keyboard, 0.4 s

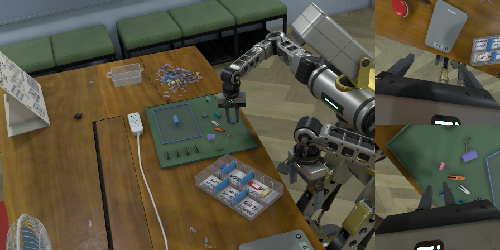R 68 1170 1680, 0 100 -1, -100 0 8, 26. L 226 957 995, 0 100 0, -37 0 93, 110. Base. Camera 1238, -6 57 82, 99 10 0

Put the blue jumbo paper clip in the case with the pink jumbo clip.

R> a4 f10 w72 q7
